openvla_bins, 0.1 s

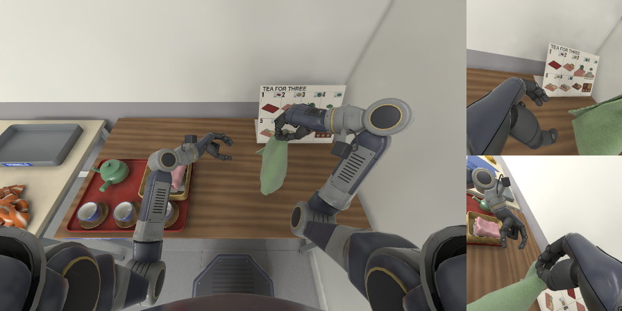R 142 -55 510, -25 39 89, -74 -67 8, 0, tips 17 45 122, 24 52 124, 5 56 124, -10 43 56, -22 42 51. L -16 -20 644, 84 31 45, 1 82 -57, 51, tips 15 -14 124, 24 -80 125, 6 -79 125, -10 -40 66, -21 -39 60. Base. Head 0 54. Camera 766, 0 -58 -82

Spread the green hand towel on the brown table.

128 128 128 128 128 128 0 128 128 128 128 128 128 128 128 128 128 128 128 128 128 128 131 128 130 128 128 128 119 128 127 128 128 129 128 128 129 128 128 128 128 128 128 128 128 128 128 128 128
